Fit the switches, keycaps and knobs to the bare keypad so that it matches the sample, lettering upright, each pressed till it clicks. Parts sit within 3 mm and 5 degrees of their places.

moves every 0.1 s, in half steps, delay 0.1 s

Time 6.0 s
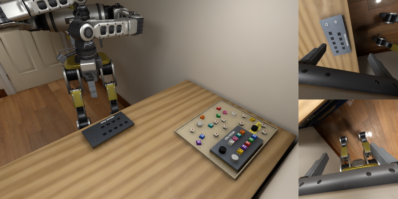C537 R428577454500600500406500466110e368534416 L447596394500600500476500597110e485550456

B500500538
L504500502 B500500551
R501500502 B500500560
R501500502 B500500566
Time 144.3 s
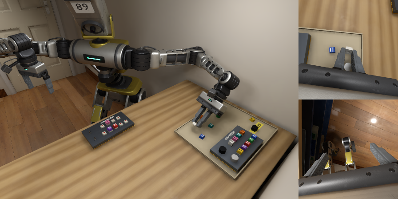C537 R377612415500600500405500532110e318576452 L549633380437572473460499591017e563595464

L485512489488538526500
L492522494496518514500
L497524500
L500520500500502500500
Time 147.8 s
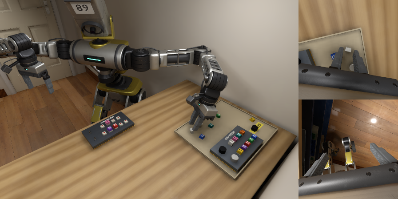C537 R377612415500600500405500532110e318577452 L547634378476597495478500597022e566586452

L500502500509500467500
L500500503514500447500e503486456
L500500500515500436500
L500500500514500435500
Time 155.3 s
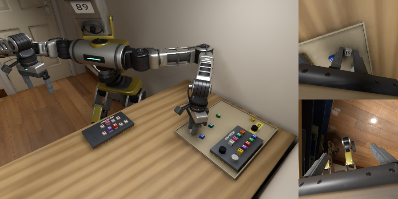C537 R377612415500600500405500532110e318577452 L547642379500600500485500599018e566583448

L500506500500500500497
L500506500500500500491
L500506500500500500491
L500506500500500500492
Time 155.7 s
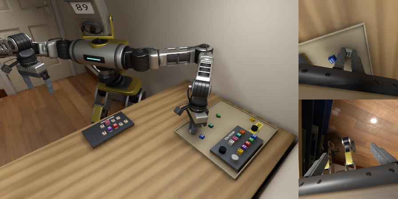C537 R377612415500600500405500532110e318577452 L547642378500600500485500599017e566583448

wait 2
L500504500
L500498500
L498482501501502502500
L490462500500508500500
L463454502500530500500
L430458503500552500500
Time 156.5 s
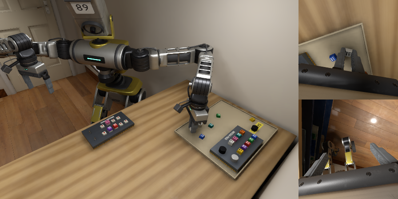C537 R377612415500600500405500532110e318577452 L545636379500600500491500600017e566583447

L400474504500574500500
L380492505500592500500
L371500507501598502500
L371500507501598502500
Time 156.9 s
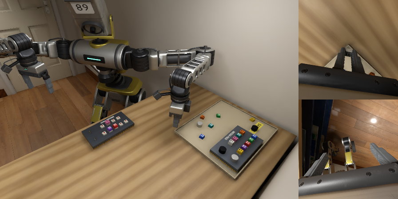C537 R377612415500600500405500532110e318577452 L518632380500600500558500582017e565584434

L371500507501598502500
L370500506500598500500
Re500500500 L370500506500600500500e439514369
L369502507501600502500e422508370
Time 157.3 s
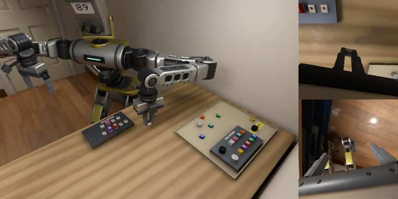C537 R377612415500600500405500532110e318577452 L493632381500600500596500528017e556588406

L370500506501598502500e404504377
L371500507501596502500e392510390
L379500506500592503500e387508409
L391502506500582503500
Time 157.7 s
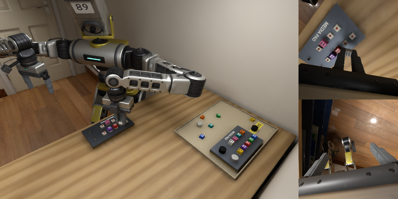C537 R377612415500600500405500532110e318577452 L465631383501600501589500454017e532589382

L424502502498556501500
L459502500498530501500
L484506500501514502500
L496508501
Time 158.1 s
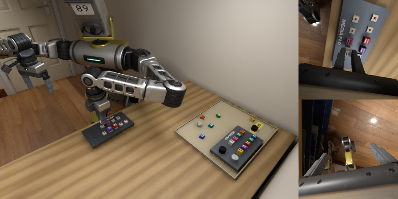C537 R377612415500600500405500532110e318577452 L450632383500600500566500425017e521590376

hold
L500502500
hold
hold
L502508499498498501500
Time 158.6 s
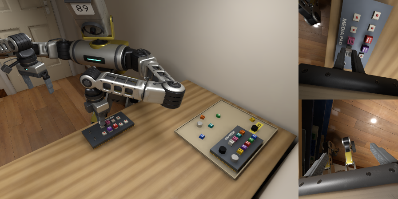C537 R377612415500600500405500532110e318577452 L450633383500600501565501424017e521591376

L502516499
L502516499
L500512500
L500510500499500498500
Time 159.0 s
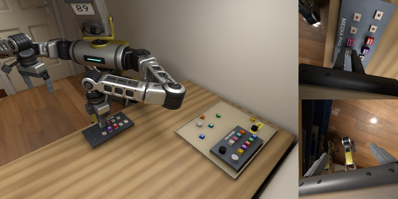C537 R377612415500600500405500532110e318577452 L450636383500600500566500425017e522592376

L500510500
L500510500
L500514500
hold
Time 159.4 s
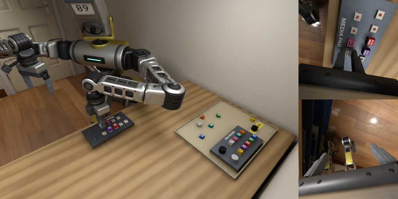C537 R377612415500600500405500532110e318577452 L450637383500600499566500425017e521593376

hold
L500506500
L500502500502500499510
L500500500500500500507
hold
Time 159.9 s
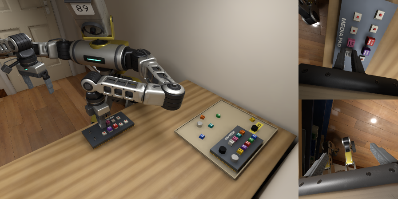C537 R377612415500600500405500532110e318577452 L450637383500600499566500425024e521593376

hold
L500498500
hold
L500496500
L500484500
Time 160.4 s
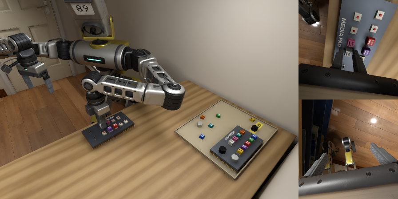C537 R377612415500600500405500532110e318577452 L450637383500600499566500425024e521592376

L503472500500498500500
L518476500500486500500
L542486501500470500500
L577494502501444502500
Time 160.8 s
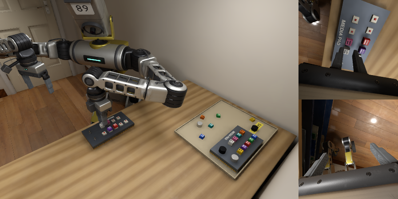C537 R377612415500600500405500532110e318577452 L457632383500600499578500437024e526590378

L606500503503422500500
L623502505502410499500
L627500504500404500500
L629500503500404500500
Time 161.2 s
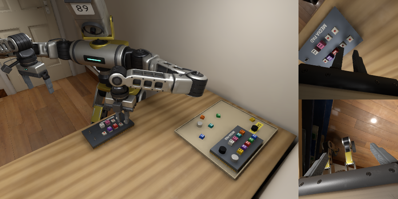C537 R377612415500600500405500532110e318577452 L481632384499600500600501493024e551589399

L630500504502404499500
L630500504502404499500
L630500504502404499500e542488639
L632500503500404497500e524494627
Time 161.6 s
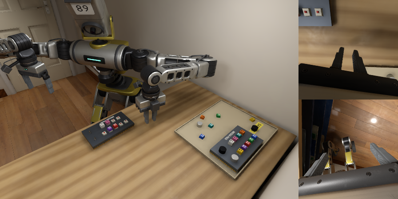C537 R377612415500600500405500532110e318577452 L513632385499600500572500570024e565586431

L629500503499404498500e510496613
L629500503500404500500e502496597
L632500503502404499500e496494573
L632500503502406499500e493494552
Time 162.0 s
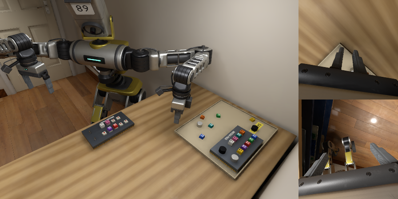C537 R377612415500600500405500532110e318577452 L539632386499600500514500599024e566585453

L629502503502406499500e495494541
L619502503500412497500e496494527
L603502503500424497500e497496513
L570508500499448498500
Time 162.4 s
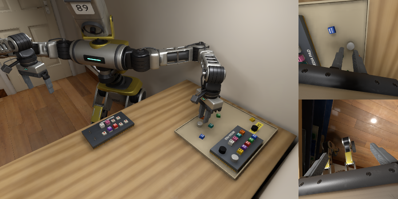C537 R377612415500600500405500532110e318577452 L565632387499600500450500587024e564584459

L537514498499474498500
L513518497502490499500
L502520499502498499500
L499512498
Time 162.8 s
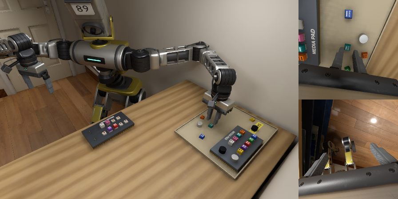C537 R377612415500600500405500532110e318577452 L570636387500600500439500579024e565584459

hold
L500500500
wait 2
L502504499500494500500
L502510499500490500500
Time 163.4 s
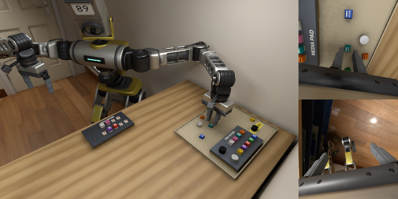C537 R377612415500600500405500532110e318577452 L570636387500600500438500578024e564584459

L500516497
L499518498
L500520500
L500518500500498500493
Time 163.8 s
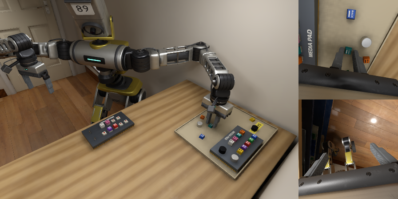C537 R377612415500600500405500532110e318577452 L570640387500600500436500577024e565584459

L500514500
L500510500
hold
L500506500500502500491
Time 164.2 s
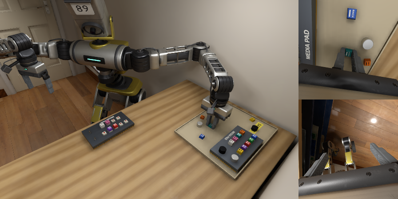C537 R377612415500600500405500532110e318577452 L570642387500600500435500576018e565584458

L500506500500502500491
L501506502500500500492
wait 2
L500504500
L500498500
L497482500500502500500
L489462499500508500500e500502500
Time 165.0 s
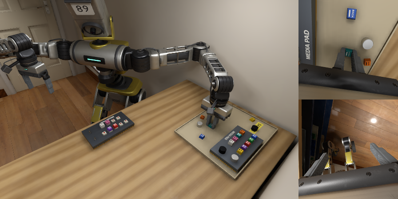C537 R377612415500600500405500532110e318577452 L570640387500600500436500577017e565583459

L462454495500530500500e502506496
L433456490500556500500e503504487
L402474485500580500500e504500473
L380492482501598502500e506506457
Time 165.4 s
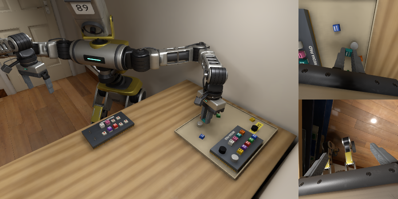C537 R377612415500600500405500532110e318577452 L555632384500600499471501596017e565584456

L371500482501606502500e506508441
L370502483500606500500e504508429
L368500487500606500500
L370500493501606502500
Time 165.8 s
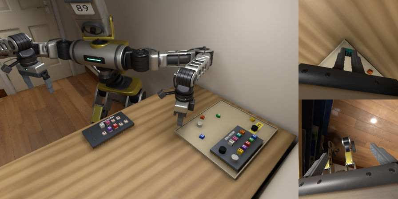C537 R377612415500600500405500532110e318577452 L526631381501600500551500586017e566586440

L370500503501606502500
L370500511500604503500
L370500518501604502500
L373500524500606500500
